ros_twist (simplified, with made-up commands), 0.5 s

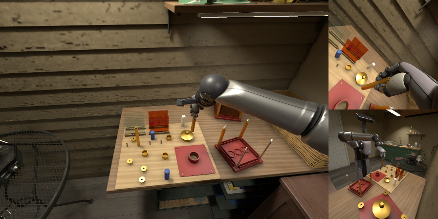R 574 -131 228, 1 0 -100, 100 -4 1, 6, tips 13 29 105, 21 45 106, 5 49 105, -8 35 49. Base. Camera 138 -4 594, 79 -2 -61, -2 -100 0

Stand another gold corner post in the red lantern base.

twist: {linear: {x: -0.043, y: -0.206, z: 0.039}, angular: {x: 0.00, y: 0.01, z: -0.72}}
gripper: {position: 0.000}
thumb: {thumb_x: 0.000, thumb_y: 0.000, thumb_z: 0.000}
index: {index_x: 0.000, index_y: 0.000, index_z: 0.000}
middle: {middle_x: 0.000, middle_y: 0.000, middle_z: 0.000}
ring: {ring_x: 0.000, ring_y: 0.002, ring_z: -0.002}
cmd_vel: {linear: {x: 0.000, y: 0.000}, angular: {z: 0.000}}
